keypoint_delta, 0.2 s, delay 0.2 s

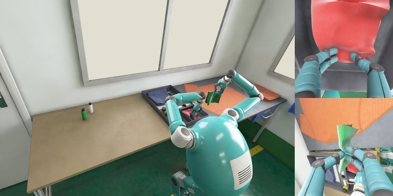R 682 686 1214, -6 93 37, 33 37 -87, 0, tips 0 -6 142, 12 9 145, -12 8 145. L 512 906 1103, 0 100 0, 87 0 49, 30, tips 0 24 145, 12 -23 146, -12 -22 146. Base. Camera 1727, 5 55 83, 100 -8 0

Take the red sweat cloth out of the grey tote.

R500500500t500516491i500485493m500487494 L500504500495499497505499503t500493498i500504499m500504499
